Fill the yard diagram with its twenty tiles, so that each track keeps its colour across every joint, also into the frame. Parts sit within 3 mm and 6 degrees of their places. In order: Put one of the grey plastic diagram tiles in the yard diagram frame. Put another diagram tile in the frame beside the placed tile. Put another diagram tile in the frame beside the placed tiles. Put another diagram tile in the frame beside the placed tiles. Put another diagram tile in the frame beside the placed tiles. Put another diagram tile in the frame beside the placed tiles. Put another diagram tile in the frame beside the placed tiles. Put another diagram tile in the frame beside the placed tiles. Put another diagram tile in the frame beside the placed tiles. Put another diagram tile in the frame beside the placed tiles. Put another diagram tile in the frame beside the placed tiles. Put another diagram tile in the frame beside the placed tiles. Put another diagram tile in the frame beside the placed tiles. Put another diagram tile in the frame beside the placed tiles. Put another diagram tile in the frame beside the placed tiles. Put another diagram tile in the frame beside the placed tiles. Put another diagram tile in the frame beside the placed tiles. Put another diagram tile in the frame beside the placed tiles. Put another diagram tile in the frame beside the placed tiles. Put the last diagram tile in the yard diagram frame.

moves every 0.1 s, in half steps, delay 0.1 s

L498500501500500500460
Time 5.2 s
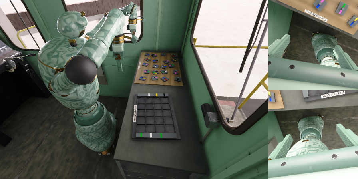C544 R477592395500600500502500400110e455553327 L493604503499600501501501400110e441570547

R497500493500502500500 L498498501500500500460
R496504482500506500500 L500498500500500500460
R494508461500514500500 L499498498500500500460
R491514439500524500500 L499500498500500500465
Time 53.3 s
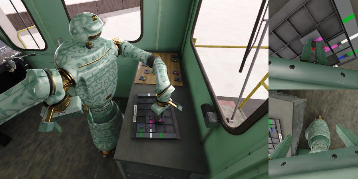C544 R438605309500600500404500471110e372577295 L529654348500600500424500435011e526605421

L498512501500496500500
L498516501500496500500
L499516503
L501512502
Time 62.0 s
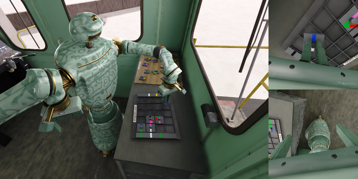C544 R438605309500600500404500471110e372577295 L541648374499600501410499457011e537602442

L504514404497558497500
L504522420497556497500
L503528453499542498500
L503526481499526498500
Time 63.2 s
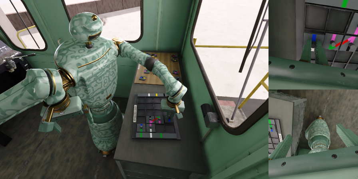C544 R438605309500600500404500471110e372577295 L542655347500600501401500516011e522607416

L498514501
L500512500
L500510500
hold
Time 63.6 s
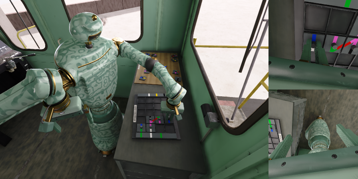C544 R438605309500600500404500471110e372577295 L542658347500600501401500516011e522608416

hold
hold
L501500502500500500519
hold
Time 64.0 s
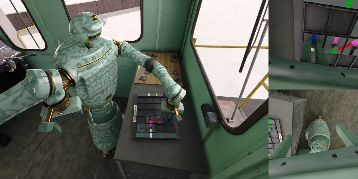C544 R438605309500600500404500471110e372577295 L542659347500600501401500516011e522609416

hold
L498498501
L498496501
L498486501
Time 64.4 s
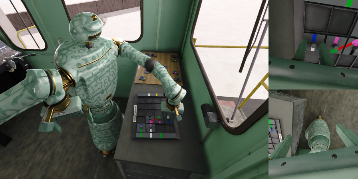C544 R438605309500600500404500471110e372577295 L542659348500600501401500516030e522609417

L500474504
L508462527
L516456556
L525468587
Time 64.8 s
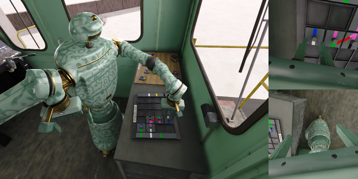C544 R438605309500600501404500471110e372577295 L543653351500600500401500516030e524607419

L529484605
L532496613
L532498613
L530500613e529512605
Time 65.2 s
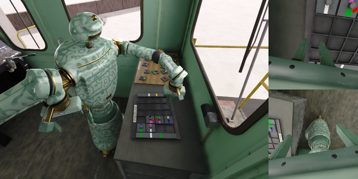C544 R438605309500600501404500471110e372577295 L549650373501600500401501516030e536608440

L530500613
L531500615
L531500615
L530500613
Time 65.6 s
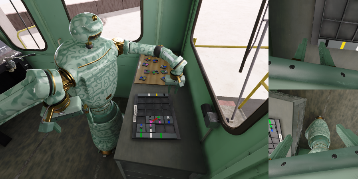C544 R438605309500600501404500471110e372577295 L556650396500600500401500516030e541610463

L532500613
L532500613
L532500613e477504593
L530500613500498500500
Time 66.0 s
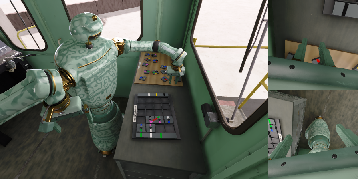C544 R438605309500600501404500471110e372577295 L563650420500600500401500516030e539609484

L530500613
L531500611
L531500611
L531500611
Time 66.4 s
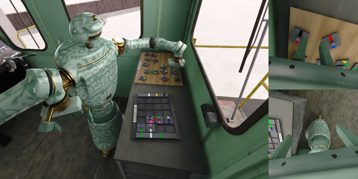C544 R438605309500600501404500471110e372577295 L569650444500600500401500515030e533609502

L531498611
L529498612
L529500612
L531500611
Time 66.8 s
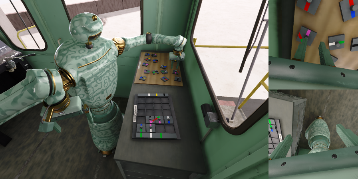C544 R438605309500600501404500471110e372577295 L576650468499600500401499515030e525605515

L531500611
L530500609
L529500610
L529498612
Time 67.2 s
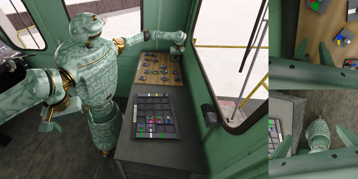C544 R438605309500600500404500471110e372577295 L583650491499600500401499515030e519602522

L531498611501500497500
L532500608
L530502609
L528506599
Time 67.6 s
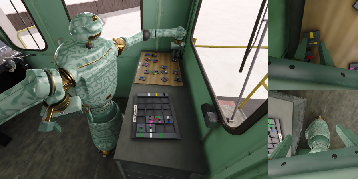C544 R438605309500600500404500471110e372577295 L589650515500600500401500515030e518601524

L524512585
L516518556
L508518529
L505512511
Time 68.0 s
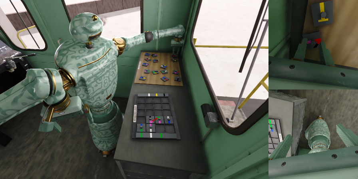C544 R438605309500600500404500471110e372577295 L594653531499600500401500515030e522603518

hold
L502500499500500500500
hold
hold
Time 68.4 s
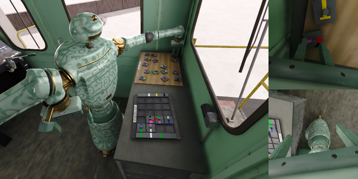C544 R438605309500600500404500471110e372577295 L594654531500600500401500515030e523604517

L496510502
L495522504
L495524504
L498520501
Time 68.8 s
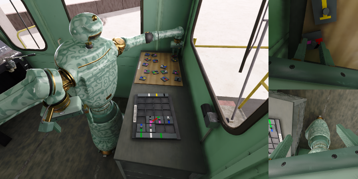C544 R438605309500600500404500471110e372577295 L594657532500600500401500515030e523605518

hold
L500502500
hold
L498500501500500500470
hold
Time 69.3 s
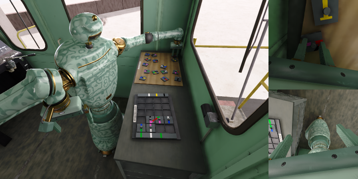C544 R438605309500600500404500471110e372577295 L594659532500600500401500515030e523605518

hold
hold
L500498500
hold
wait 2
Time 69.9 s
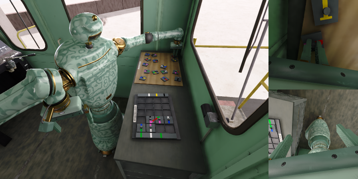C544 R438605309500600500404500471110e372577295 L594659532500600500401500515011e523605518

L500488500
L497472497
L489456479500504500500
L477446458500510500500
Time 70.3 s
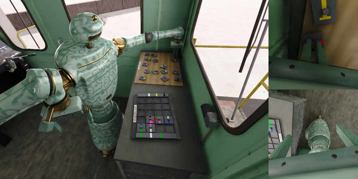C544 R438605309500600500404500471110e372577295 L593656531500600500401500515011e523605518

L464456433500520500500
L453474414498528501500
L447490403498532501500
L444498402498532501500
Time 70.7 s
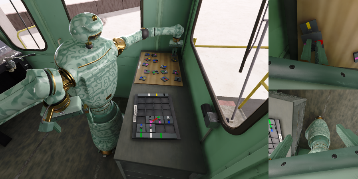C544 R438605309500600500404500471110e372577295 L587648519500600501404500528011e515599526

L444500402498532501500
L446500401498532501500
L448500401499532503500
L447500399499532503500
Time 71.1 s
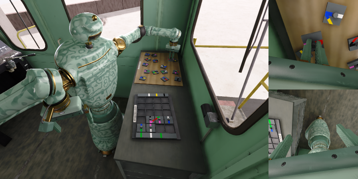C544 R438605309500600500404500471110e372577295 L575648498501600501413500550011e510595530

L445500400498532501500
L446500401498532501500
L446498401498532501500
L447500399498532501500
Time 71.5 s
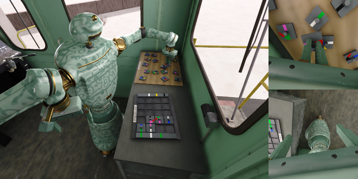C544 R438605309500600500404500471110e372577295 L564648477501600501427500568011e513597528

L448500401498532501500e540532461
L446498401499532503500e544530452
L447498403501530502500
L447500403500530500500
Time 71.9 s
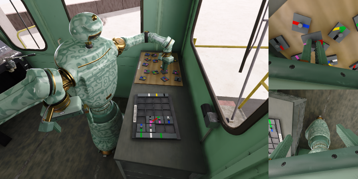C544 R438605309500600500404500471110e372577295 L551648454500600500447500585011e521604520

L448500403500532500500
L447498403498532501500
L447498403498532501500
L447500403500532500500
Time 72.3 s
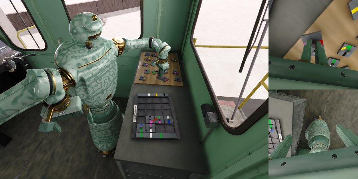C544 R438605309500600500404500471110e372577295 L540648433500600500468500595011e531610504

L447500403500532500500
L447498403498530501500
L447498403498530501500
L448498403498530501500e511512390
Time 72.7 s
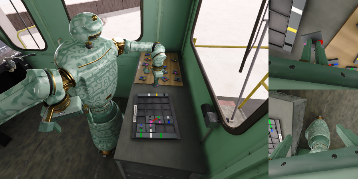C544 R438605309500600500404500471110e372577295 L531648415500600501489499599011e539613483

L448498403498532501500e504514389
L447500403498532501500e496512391
L447500405497530499500e488500394
L447498405497530499500e481492397
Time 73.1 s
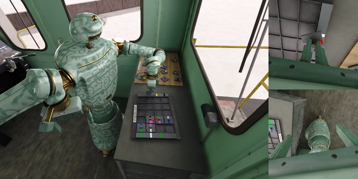C544 R438605309500600500404500471110e372577295 L518648391500600501515499599011e540615459

L447498403498532501500
L449502404498532501500
L453514414498530501500
L462522427498530501500
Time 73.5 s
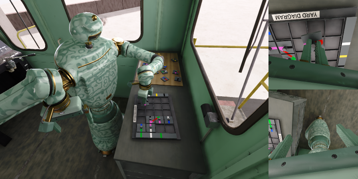C544 R438605309500600500404500471110e372577295 L507649371500600501537499593011e534613437

L476526456498522501500e466538458
L490524482498514501500
L498516496
hold
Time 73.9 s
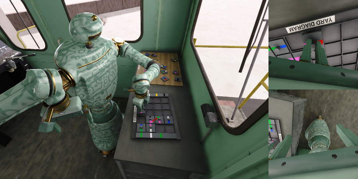C544 R438605309500600500404500471110e372577295 L502654363500600500551500586011e527620427

hold
L501500502
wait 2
L503506501
L505512502
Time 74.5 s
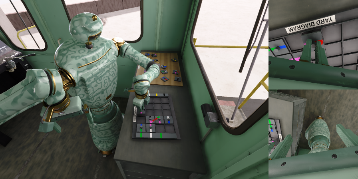C544 R438605309500600500404500471110e372577295 L503654363500600500550500586011e527621427

L503516503
L501516502
L500514500
L498510501
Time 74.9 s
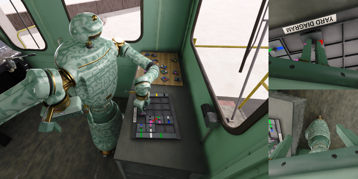C544 R438605309500600500404500471110e372577295 L503657363499600500550500586011e526623428

hold
hold
L502506499
L502502499499500498500
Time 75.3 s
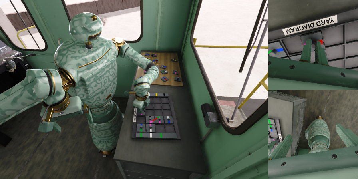C544 R438605309500600500404500471110e372577295 L503659363499600500551500586011e526624428

hold
hold
hold
L502498499500500500519
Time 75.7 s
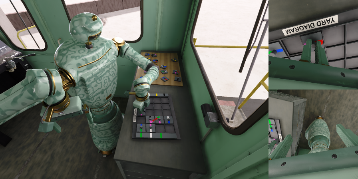C544 R438605309500600500404500471110e372577295 L503659363500600500551500586011e526625428

hold
hold
hold
L498492501
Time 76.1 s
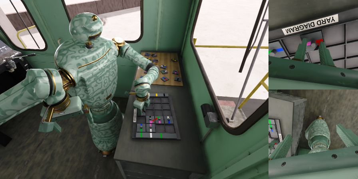C544 R438605309500600500404500471110e372577295 L503659362500600500551500586030e526625428

L498480501
L505468515500498500500
L515460539500494500500
L525464568500490500500e540470557
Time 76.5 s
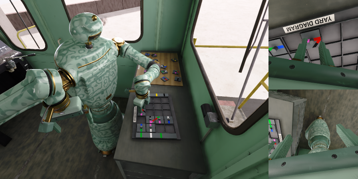C544 R438605309500600501404500471110e372577295 L504655363500600500550500586030e527621428

L533478590500484500500e543480582
L538490601500478500500e541488598
L538496606502476499500e533490606
L536500607503476501500
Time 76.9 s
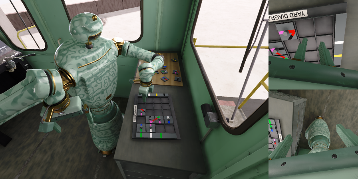C544 R438605309500600501404500471110e372577295 L510650380500600499540501591030e536617445

L536500607503476501500
L534500607501476502500
L535500609501476502500
L533500610502478499500e485494620
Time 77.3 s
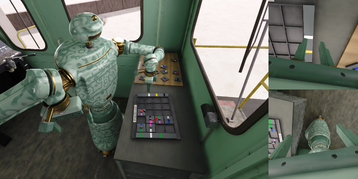C544 R438605309500600501404500471110e372577295 L519650406500600499522501598030e540615469

L530500609502478499500e475494622
L530500609503476501500e465488620
L530500609503476501500
L529500610502476499500
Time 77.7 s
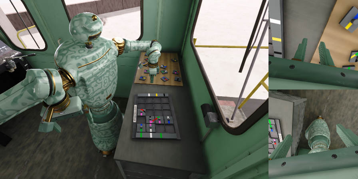C544 R438605309500600501404500471110e372577295 L526650429500600500505501600030e535613495

L527500611500476500500
L526500609500476500500
L524500610502478499500
L524500610502478499500
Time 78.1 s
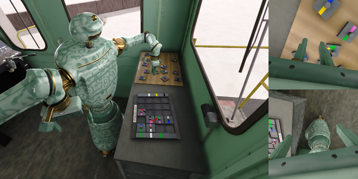C544 R438605309500600501404500471110e372577295 L531650452500600499487501599030e521604520

L524498610500478500500
L522498610500476500500e406424550
L520498611502476499500e410442539
L518500610502478499500e417456530
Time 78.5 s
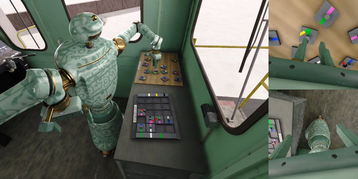C544 R438605309500600501404500471110e372577295 L536650475500600499470500595030e501587535

L516500611502478499500e426464521
L516498611500476500500e435474516
L516498611500476500500e444482512
L514500612502478499500e453488508
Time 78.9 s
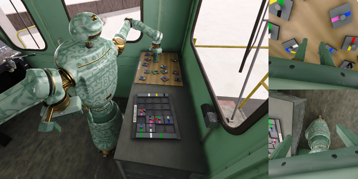C544 R438605309500600500404500471110e372577295 L539650496500600499456500590030e485579540

L513500610502478499500e461492506
L511500609502476499500e469496505
L512500611502476499500e477500503
L510502607502476499500e486504502
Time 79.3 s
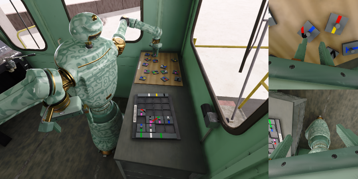C544 R438605309500600500404500471110e372577295 L542650522500600500440500580030e476577542

L507508595500478500500e495508502
L504514573500482500500e501508502
L503518542503486501500e505508502
L502514519503492501500
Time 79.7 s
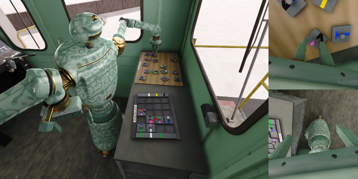C544 R438605309500600500404500471110e372577295 L544652539500600499429501571030e474578542

hold
L500502500
hold
hold
hold
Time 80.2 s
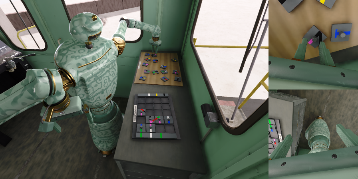C544 R438605309500600500404500471110e372577295 L544654542500600500427500568030e474579543

L497504499
L493512499
L493516499
L496518500
L498516501
